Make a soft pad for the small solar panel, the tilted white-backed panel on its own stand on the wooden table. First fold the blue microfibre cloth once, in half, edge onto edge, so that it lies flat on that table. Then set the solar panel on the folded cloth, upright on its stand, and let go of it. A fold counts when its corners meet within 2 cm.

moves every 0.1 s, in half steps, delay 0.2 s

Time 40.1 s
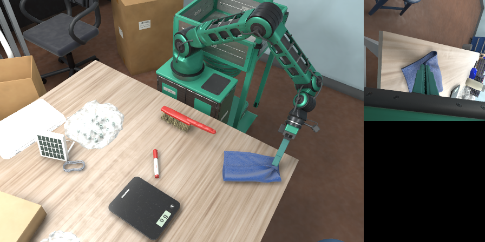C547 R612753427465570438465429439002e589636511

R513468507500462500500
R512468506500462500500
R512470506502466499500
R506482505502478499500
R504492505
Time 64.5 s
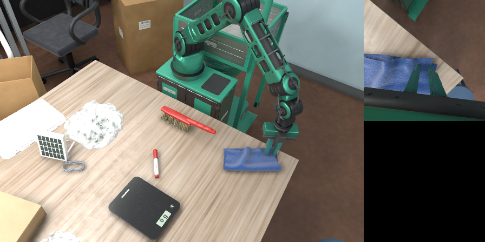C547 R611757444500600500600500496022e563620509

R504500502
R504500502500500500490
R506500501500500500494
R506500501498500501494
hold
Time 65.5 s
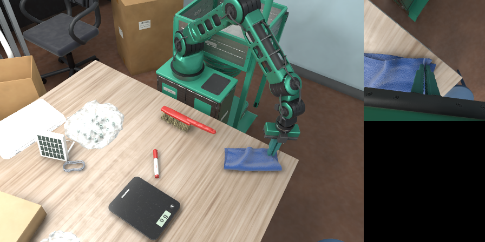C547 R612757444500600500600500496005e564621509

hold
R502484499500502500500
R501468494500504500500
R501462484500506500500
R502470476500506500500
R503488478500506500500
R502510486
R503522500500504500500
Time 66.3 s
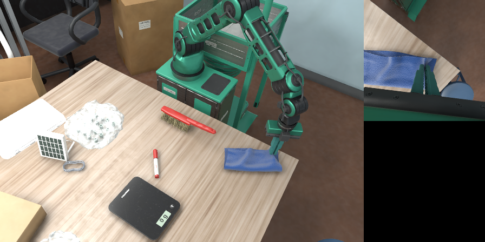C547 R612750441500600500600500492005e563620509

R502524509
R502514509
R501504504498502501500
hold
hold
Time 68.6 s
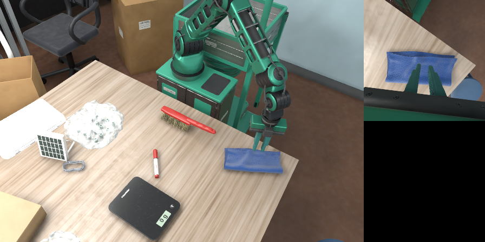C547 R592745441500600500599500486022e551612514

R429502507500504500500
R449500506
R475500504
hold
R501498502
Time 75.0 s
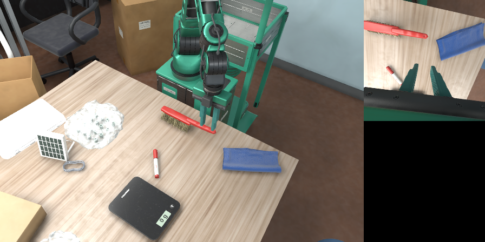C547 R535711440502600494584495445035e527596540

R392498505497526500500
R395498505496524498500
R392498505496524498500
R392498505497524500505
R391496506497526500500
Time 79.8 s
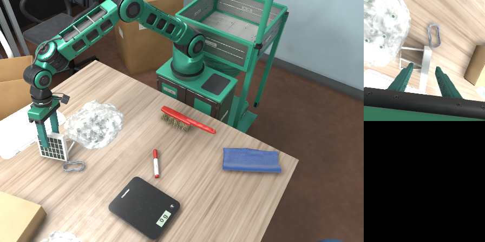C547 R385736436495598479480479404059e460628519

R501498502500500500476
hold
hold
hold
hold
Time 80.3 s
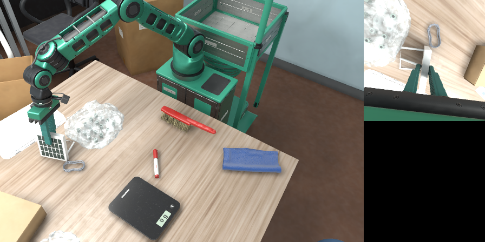C547 R385736436495598479480479404019e460628519

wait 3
R502474496
R507452490
R533438480500498500500
R562442472
R583458461
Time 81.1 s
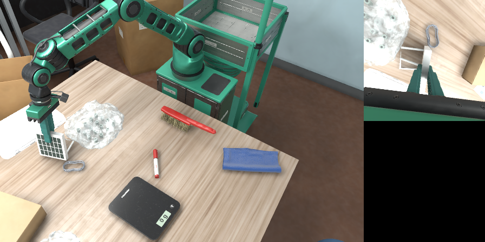C547 R386732435495598480479479404016e461627519

R589480454500498500500
R595496450500496500500
R597496456e537508456
R603496466500498500500e542502463
R609494477
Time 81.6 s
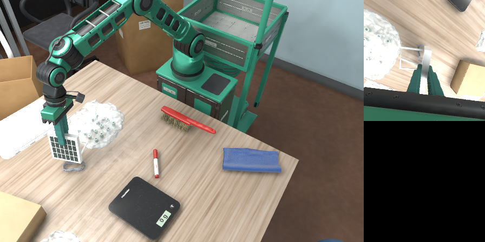C547 R406724425496598480482479404016e472620517

R607494491500498500500
R610494499502496499500
R609496504
R610496506500498500500
R609494507500498500500
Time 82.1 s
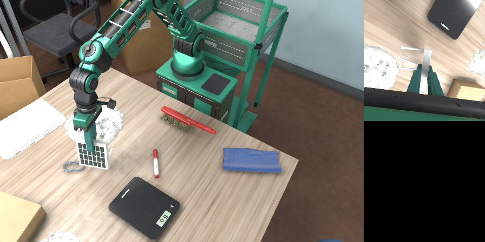C547 R434724420496598480484480403016e488613517

R609494507502496499500
R609496507
R610496506500498500500
R608496505500498500500
R608496505
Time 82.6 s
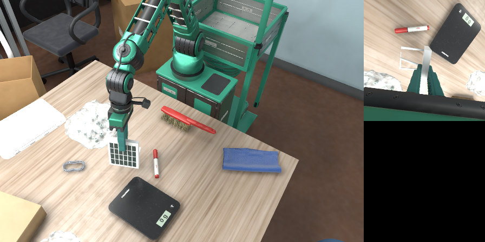C547 R463724422497598481486480403016e501605523

R608496505500498500500
R609496507502496499500
R612496507
R608496505500498500500
R612496507500498500500
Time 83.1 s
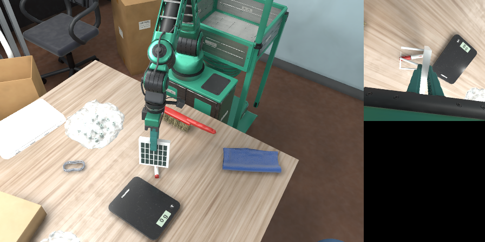C547 R491724423497598481488481403016e511601527

R610496506500498500500
R609496507
R610496506500496500500
R608496505
R610496506502496499500
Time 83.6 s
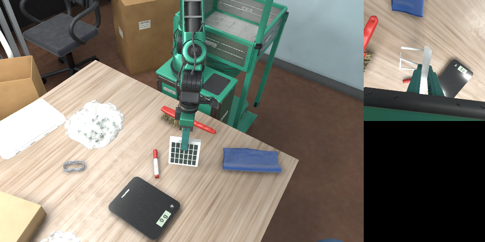C547 R520724425497598481489481402016e520600529

R612496507
R608496505
R610498506499498498500
R610498506
R609496507500496500500e540522464
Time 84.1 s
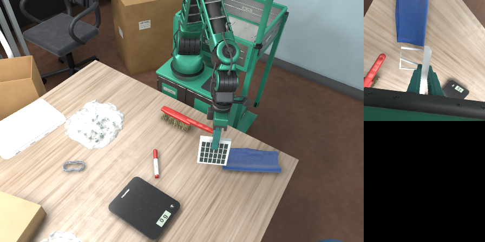C547 R548724427498598482492482402016e528601527

R610498506
R605502505
R596504504500498500500
R584502504
R557502502
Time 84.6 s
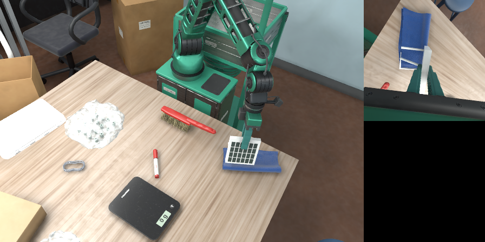C547 R576725429498598482494482402016e539604523

R531500501
hold
hold
hold
hold
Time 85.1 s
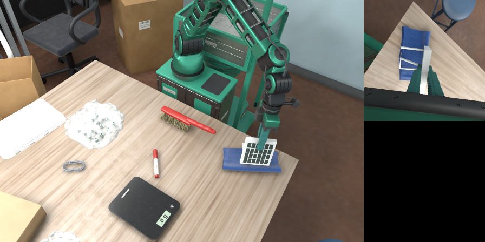C547 R589726429499598482495482402016e545607520

hold
hold
R501498502
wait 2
R500496503
R501498502
R502512499
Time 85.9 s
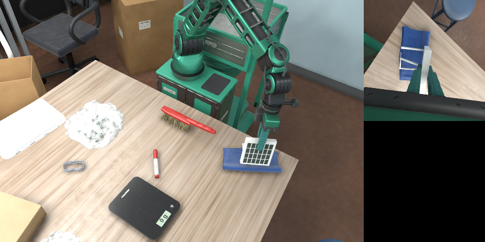C547 R589726429499598482495482402016e545607520

R501528494
R500530497502500499500
R500522500
R501516502
R501514502
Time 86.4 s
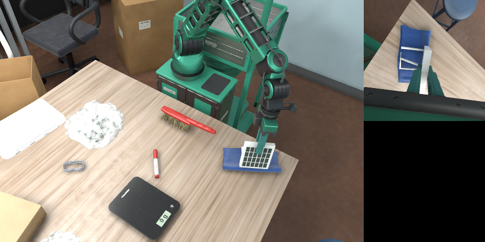C547 R589732428499599483494483402016e545609517

R501508502
hold
hold
hold
R501500502498500501540
R501496502
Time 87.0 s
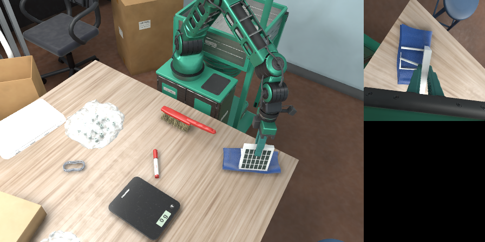C547 R589734428499599483494483402016e545610515

R501480504
R502458509
R504434515
R502420516
R502416516
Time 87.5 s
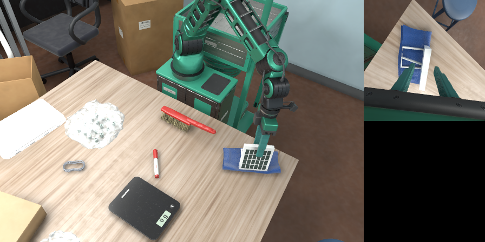C547 R589729429499598482495482402056e545608518

R502420516
R504434515
R503452510
R502476506
hold
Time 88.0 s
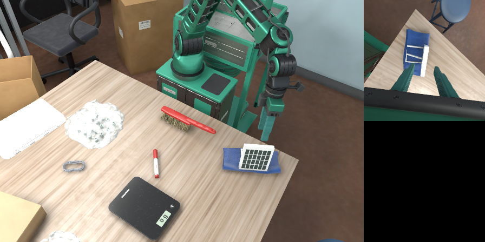C547 R589709433499598482495482402056e542602528

hold
hold
hold
hold
hold
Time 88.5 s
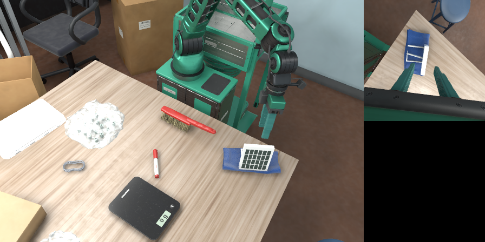C547 R589707433499598482495482402056e542602529

hold
hold
hold
hold
hold
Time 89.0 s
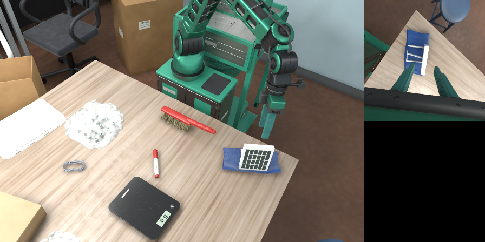C547 R589707433499598482495482402056e542602529

done
